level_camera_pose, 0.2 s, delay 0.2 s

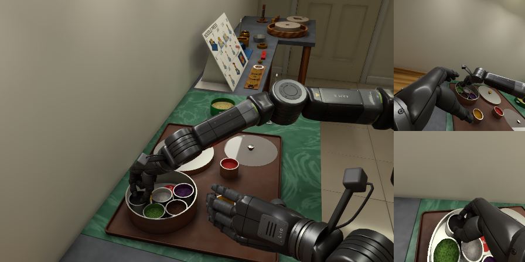R -163 623 638, -22 95 -22, -71 0 70, 9, tips 15 30 124, 15 64 125, 7 44 74, -10 40 66, -21 39 59. L 84 416 422, -9 50 86, 97 24 -4, 96, tips 15 12 123, 21 -106 124, 4 -106 125, -13 -107 122, -28 -104 102. Camera 676, -1 54 84, 100 1 0
R459656410478595478429500570009t500500500i500500500m500500500r500500500l500500500 L521604355491550586597524496096t500500500i500500500m500500500r500500500l500500500

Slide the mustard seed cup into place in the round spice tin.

R460656408479595478429500570015t500495501i499504501m500500499
